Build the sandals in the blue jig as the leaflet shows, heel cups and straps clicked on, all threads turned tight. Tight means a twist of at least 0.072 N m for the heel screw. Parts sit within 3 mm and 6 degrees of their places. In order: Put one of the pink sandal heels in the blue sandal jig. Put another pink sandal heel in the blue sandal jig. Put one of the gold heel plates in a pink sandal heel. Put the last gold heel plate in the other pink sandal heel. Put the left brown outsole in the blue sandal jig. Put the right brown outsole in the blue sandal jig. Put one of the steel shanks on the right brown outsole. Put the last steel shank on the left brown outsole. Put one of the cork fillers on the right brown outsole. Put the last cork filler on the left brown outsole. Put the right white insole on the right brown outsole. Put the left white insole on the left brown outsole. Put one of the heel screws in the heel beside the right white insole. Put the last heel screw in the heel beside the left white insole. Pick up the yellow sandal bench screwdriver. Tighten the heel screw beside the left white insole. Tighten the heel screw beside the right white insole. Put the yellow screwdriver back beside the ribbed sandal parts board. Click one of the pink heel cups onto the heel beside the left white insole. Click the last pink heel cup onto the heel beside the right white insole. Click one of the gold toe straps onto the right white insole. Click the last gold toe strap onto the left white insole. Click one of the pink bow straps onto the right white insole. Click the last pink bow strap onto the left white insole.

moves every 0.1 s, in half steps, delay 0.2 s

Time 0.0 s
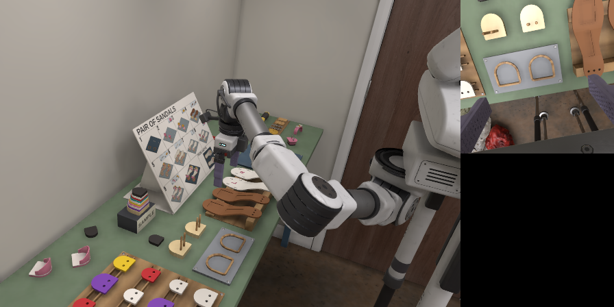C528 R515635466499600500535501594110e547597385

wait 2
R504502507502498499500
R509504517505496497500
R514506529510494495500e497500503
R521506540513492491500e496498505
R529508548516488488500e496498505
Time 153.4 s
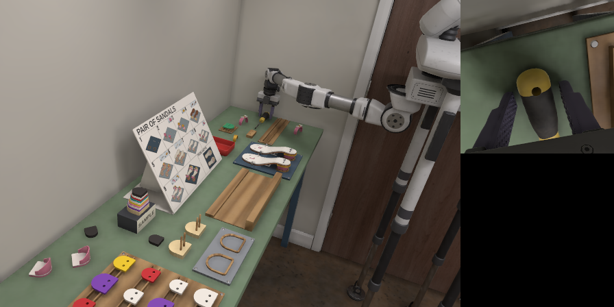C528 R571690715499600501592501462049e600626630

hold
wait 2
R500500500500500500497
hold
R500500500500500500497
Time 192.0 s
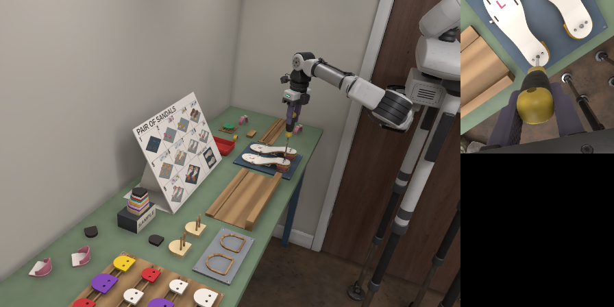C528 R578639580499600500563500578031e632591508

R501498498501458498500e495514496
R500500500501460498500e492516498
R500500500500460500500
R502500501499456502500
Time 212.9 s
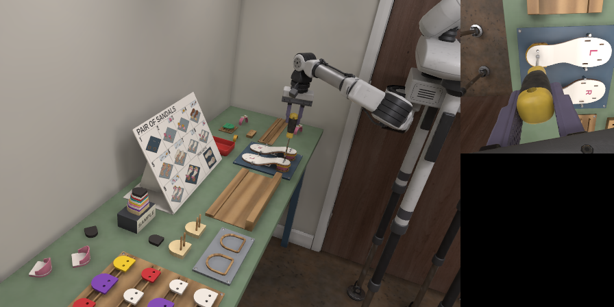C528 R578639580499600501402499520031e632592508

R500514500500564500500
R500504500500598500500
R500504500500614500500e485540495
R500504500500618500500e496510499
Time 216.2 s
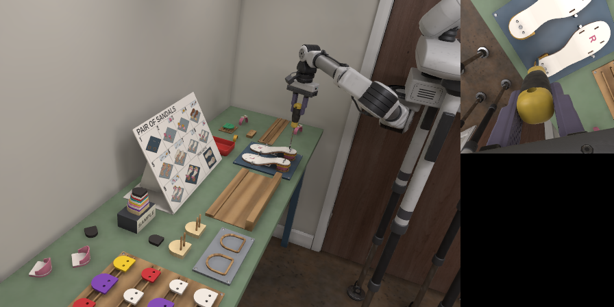C528 R586635599498600500418499558031e622588517

R503516511
R500514500
hold
R500502500
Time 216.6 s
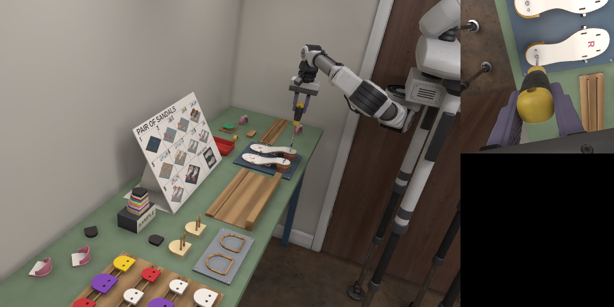C528 R589637605498600500406498533031e618589520

hold
R500500500
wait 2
R501500498499500498500
hold
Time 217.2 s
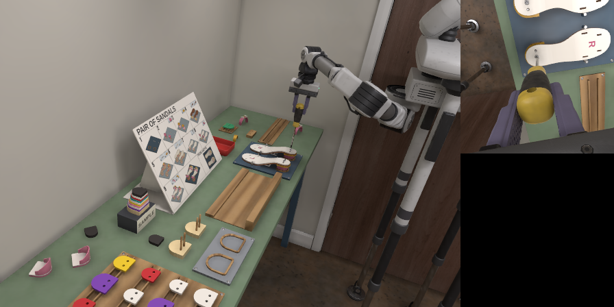C528 R589638605498600501406498533031e618590520

hold
hold
R500506500502512501500
R500512500502530501500
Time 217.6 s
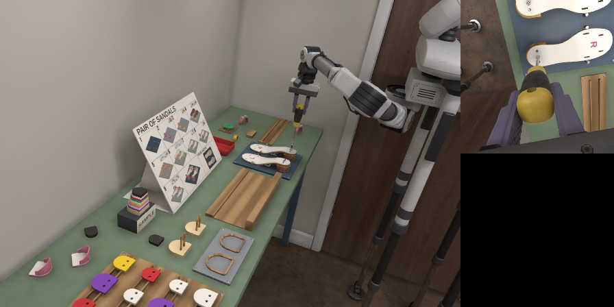C528 R589638605499600500406499533031e617590520

R500512500500562500500
R500504500500592500500e481540501
R501502498500608500500
R499502498500612500500e492522498
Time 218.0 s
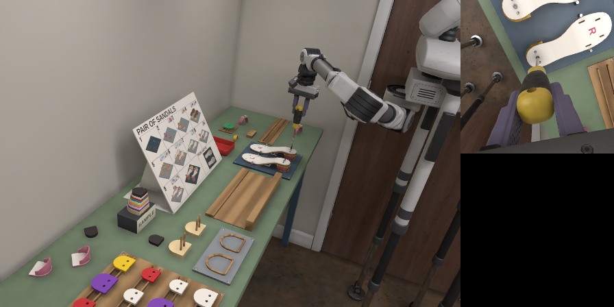C528 R589640605499600500428499569031e615596520

R498502499500612500500e496510501
R498502499500606500500e502496499
R500502500500582500500e502496501
R500502500500554500500
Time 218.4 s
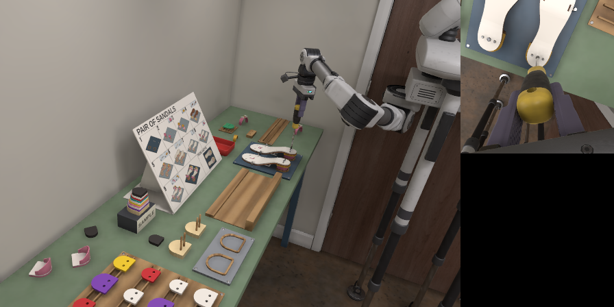C528 R589640605499600501490499600031e613600520

R500502500500540500500
R500502500500536500500e493514502
R500502500500536500500e502494501
R500502500500542500500e507486498
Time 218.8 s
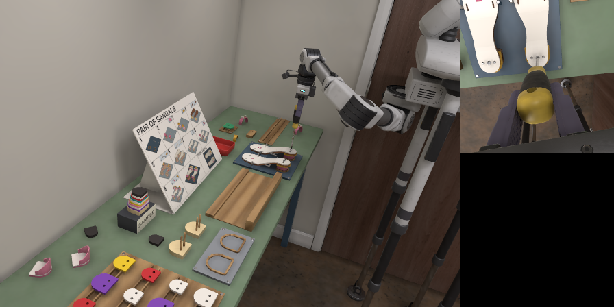C528 R589640605499600501531499595031e613601520

R498502499500568500500e502496501
R498502499500594500500e502496501
R498502501499608502500e498502501
R499502502499610502500e499498502
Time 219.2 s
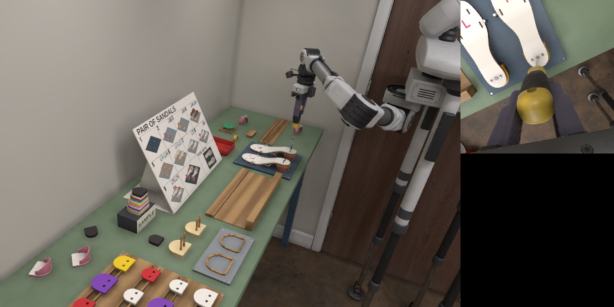C528 R588640605499600501567500574031e613600520

R499502502499612502500e497504503
R500500500500462500500e501502498
hold
hold
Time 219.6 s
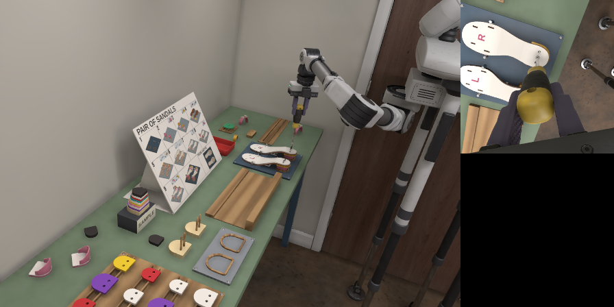C528 R588640605499600501599501511031e613600520

hold
hold
R500502500500518500500
R499504502500534500500e493512502
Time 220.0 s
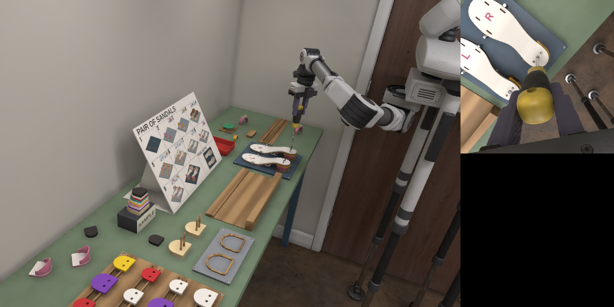C528 R588640605499600501588501548031e613600520

R499504502500540500500e504488501
R499504502500538500500e509480498
R500504500500524500500
R500504500500510500500
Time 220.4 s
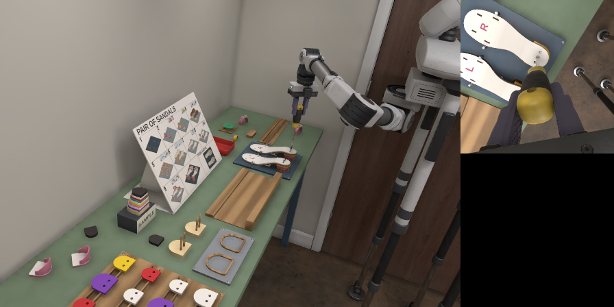C528 R588640605499600501596501528031e613600520

hold
hold
R498496499500494500500
R499490498500480500500
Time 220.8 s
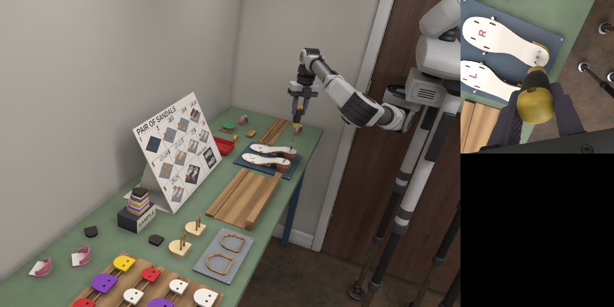C528 R588640605499600500598501520031e613599520

R499490498500446500500e515470498
R501494498500410500500e523454499
R500496500500394500500
R500498500500390500500e511480499
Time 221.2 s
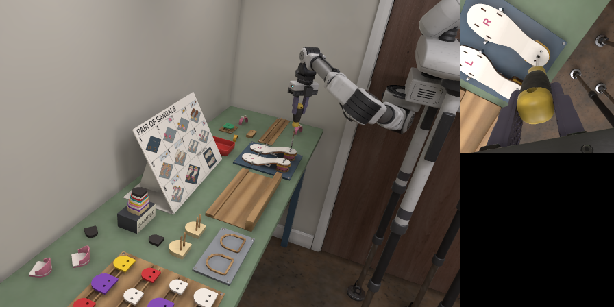C528 R588638605499600500589501546031e615596520

R502500501500390500500e504492499
R502500501500390500500e503496497
R502500501500390500500e501500498
R502500501500396500500e501502498
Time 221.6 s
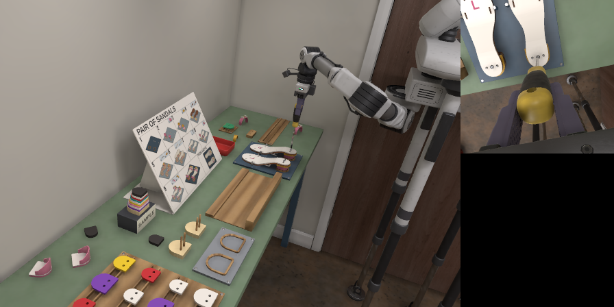C528 R588638605499600500518500598031e618589520

R500500500500434500500
hold
R500498500500496500500
hold
